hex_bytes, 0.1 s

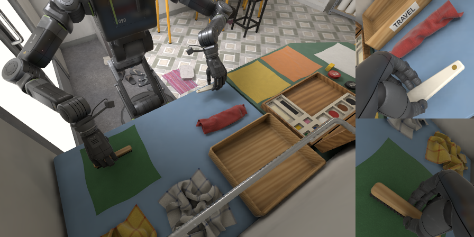R -265 615 257, 0 100 0, 57 0 -82, 17, tips 15 29 125, 21 61 126, 4 61 125, -12 60 122, -27 58 109. L 157 606 620, 0 100 0, -45 0 89, 25, tips 16 -26 125, 21 -65 126, 4 -66 125, -13 -62 121, -28 -62 109. Base. Camera 663, -2 82 57, 100 2 0

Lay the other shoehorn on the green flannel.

800800800800800800F9C800800800800800800800800800800800800800800800800800800800800800E50800800800800800800800800800800800800800800800800800800
